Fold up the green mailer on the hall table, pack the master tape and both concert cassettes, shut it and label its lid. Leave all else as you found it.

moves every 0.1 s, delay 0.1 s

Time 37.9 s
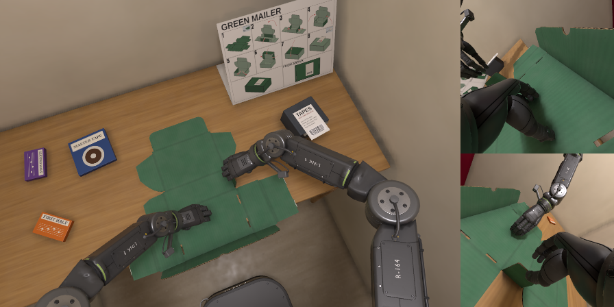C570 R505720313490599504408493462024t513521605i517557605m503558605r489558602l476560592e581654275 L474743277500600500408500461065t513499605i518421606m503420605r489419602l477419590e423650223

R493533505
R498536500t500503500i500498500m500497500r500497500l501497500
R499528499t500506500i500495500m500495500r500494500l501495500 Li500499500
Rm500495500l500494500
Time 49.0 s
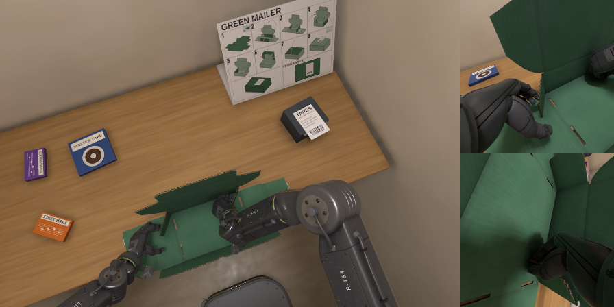C570 R502743290542582538411528537000t512531605i517542603m503542604r489540601l477542592e549640273 L448733264545589512522502402050t513492604i518428605m503429605r489429602l477430593e399647190

L524501500513507521500i500502500e502529501
L526501503513506521500e504533504
L528501509513504522500i501502500e510531516
L531502515513501522500
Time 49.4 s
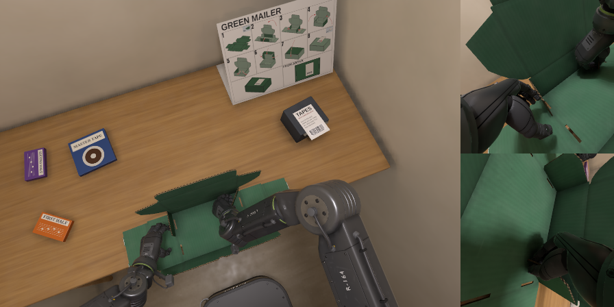C570 R502743290542582538411528537000t512531605i517542603m503542604r489540601l477542592e549640273 L455734264522595523510521403049t513492604i517430605m503429605r489429602l477430593e401657192

L531501524512497520500
L531502532510492516500
L525501531507491511500i500499500
L517501521i500498500
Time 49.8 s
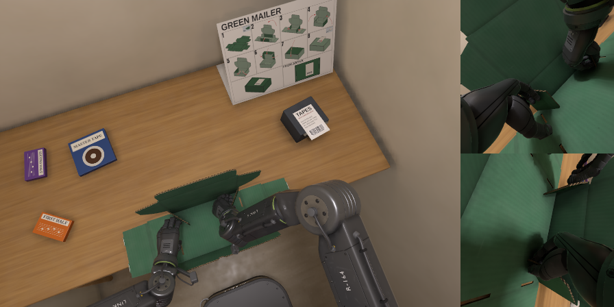C570 R502743290542582538411528537000t512531605i517542603m503542604r489540601l477542592e549640273 L464734272501594535508535407048t513492604i518432605m503430605r489429602l477430593e409665204

L509500511
hold
Lm500498500
hold
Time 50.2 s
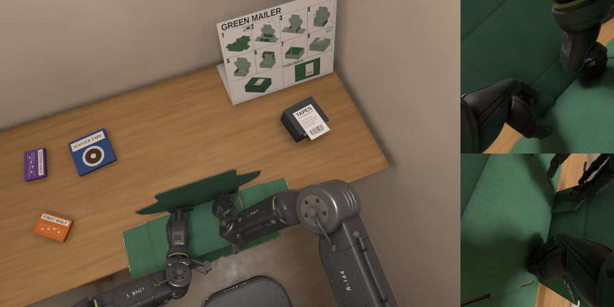C570 R502743290542582538411528537000t512531605i517542603m503542604r489540601l477542592e549640273 L467734275496593537511537408049t513492604i518430605m503430605r489429602l477430593e411666207

L497497493499502498500e494493494
L491493482497506496500e483487480
L483486475495508493500m500498500e474477468
L479479474494508490500
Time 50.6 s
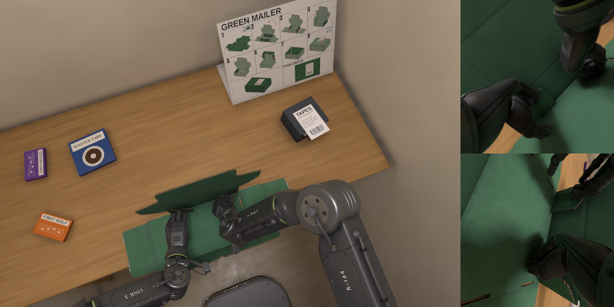C570 R502743290542582538411528537000t512531605i517542603m503542604r489540601l477542592e549640273 L466733274498593536510536407049t513492604i518430605m503430605r489429602l477429593e410665206

L477472477493505487500
L477467481492503485500m500500501l500498499
L482471486493502487500m500501500
L489480492495501491500l499497499
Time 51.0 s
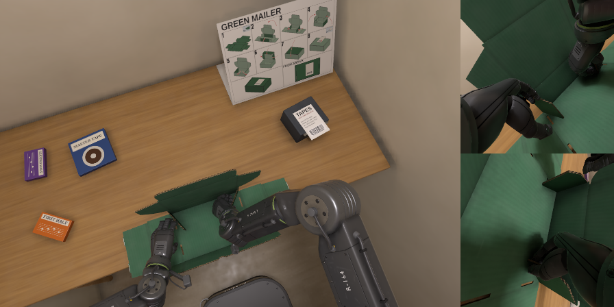C570 R502743290542582538412528537000t512531605i517542603m503542604r489540601l477542592e549640273 L459726266511595530507529405050t513492604i518430605m503428605r489429602l477430593e401656193

Ll499497499
hold
hold
hold
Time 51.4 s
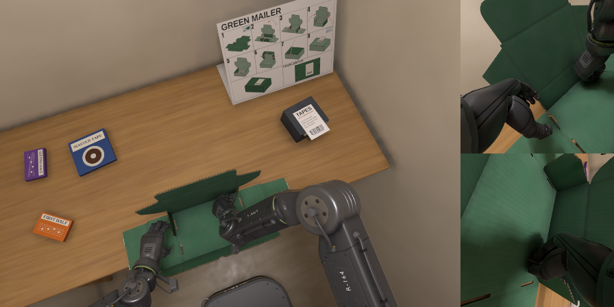C570 R502743290542582538411528537000t512531605i517542603m503542604r489540601l477542592e549640273 L456721264519595526508524403050t513492604i518430605m503429605r489429602l478430593e398652187

hold
hold
hold
L502500501
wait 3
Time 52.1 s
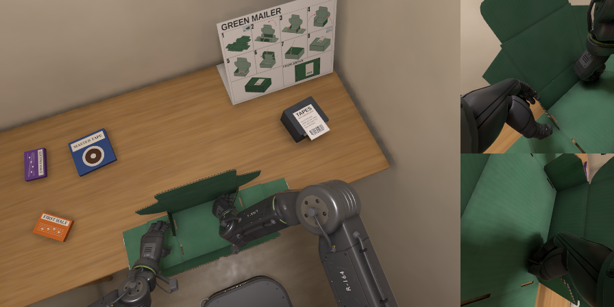C570 R502743290542582538411528537000t512531605i517542603m503542604r489540601l477542592e549640273 L456721264519595525508524403050t513492604i518430605m503429605r489429602l478430593e398652187

L500499497502500500500i500499500
L494492479510495498500t500506500i500494500m500494500r500494500l500494498e493512469
L487486458520491497500i500494500e489520439
L482484441525487500500
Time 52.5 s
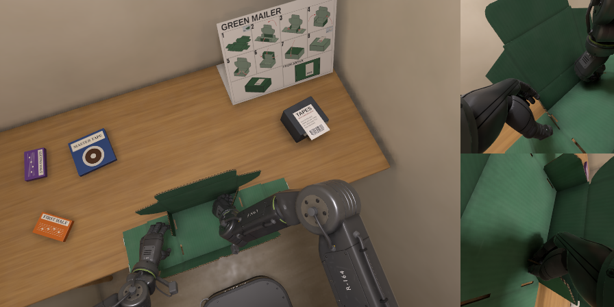C570 R502743290542583538411528537000t512531605i517541603m503542604r489540601l477542592e549640273 L455720262519593530511529405055t512495604i518427605m503426605r489426602l478429593e398653185

L480489433526487505500l499494498
L481503433523488510500
L482518435520490515500
L484531438518491519500e507525466
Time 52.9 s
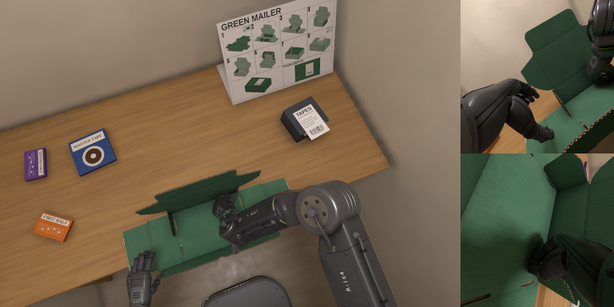C570 R502743290542582538411528537000t512531605i517542603m503542604r489540601l477542592e549640273 L447719240506581558520556420061t512498604i518424605m503423605r489423602l478425592e395661158

L487539441516492520500l499497499e509531477
L494539450509495515500e509529482
L503535460501498508500e508522486
L513530473492500502500e507518491
